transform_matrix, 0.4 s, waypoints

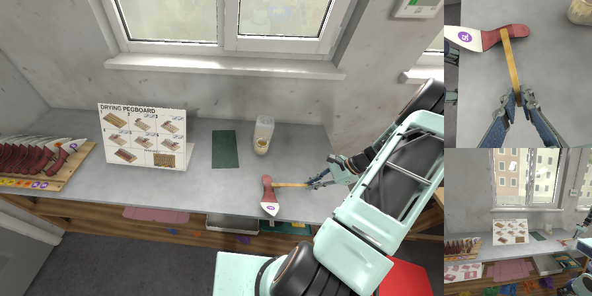R 443 -205 49, 4 49 -87, 99 6 9, 13. Base. Head 6 49. Camera -3 143 762, 66 7 -75, 10 -99 0
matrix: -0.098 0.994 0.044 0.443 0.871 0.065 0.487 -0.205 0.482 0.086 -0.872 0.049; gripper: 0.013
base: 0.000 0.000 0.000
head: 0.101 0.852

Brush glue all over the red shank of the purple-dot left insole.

matrix: -0.099 0.994 0.044 0.443 0.872 0.065 0.486 -0.209 0.480 0.086 -0.873 0.051; gripper: 0.009
head: 0.098 0.850
